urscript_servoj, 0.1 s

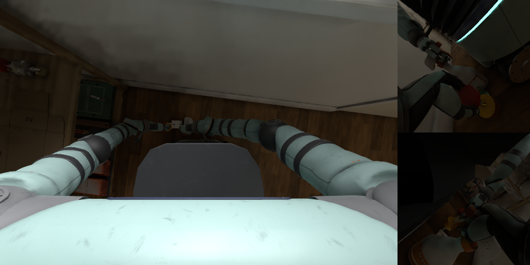R joints 50 8 -92 46 -44 6 64, 291 72 214, 1 13 -99, -2 99 13, 0, tips 14 42 100, 17 45 105, 4 43 103. L joints 37 22 -59 22 -45 50 7, 305 207 159, 7 -12 -99, -2 99 -12, 44, tips 16 -11 105, 17 -68 105, 3 -67 105. Torso joints 24. Base. Head 0 62. Camera 284 1 1036, -1 0 -100, 0 -100 0
servoj([0.8763, 0.1402, -1.6000, 0.8093, -0.7614, 0.1062, 1.1133]) # right
rq_move(255) # right
set_thumb([0.014, 0.042, 0.100]) # right
set_index([0.017, 0.045, 0.105]) # right
set_middle([0.004, 0.043, 0.103]) # right
servoj([0.6377, 0.3865, -1.0357, 0.3882, -0.7867, 0.8727, 0.1271]) # left
rq_move(117) # left
set_thumb([0.016, -0.011, 0.105]) # left
set_index([0.017, -0.068, 0.105]) # left
set_middle([0.003, -0.067, 0.105]) # left
set_torso([0.024])
set_base([0.000, 0.000, 0.0000])
set_head([-0.0003, 1.0820])

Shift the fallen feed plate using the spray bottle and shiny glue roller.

servoj([0.8752, 0.1357, -1.5974, 0.7988, -0.7631, 0.1095, 1.1101]) # right
set_thumb([0.014, 0.041, 0.100]) # right
set_index([0.018, 0.045, 0.105]) # right
set_middle([0.004, 0.044, 0.103]) # right
servoj([0.6378, 0.3874, -1.0360, 0.3912, -0.7868, 0.8729, 0.1285]) # left
rq_move(165) # left
set_thumb([0.016, -0.044, 0.096]) # left
set_index([0.016, -0.048, 0.101]) # left
set_middle([0.004, -0.055, 0.102]) # left
set_base([0.000, 0.000, -0.0001])
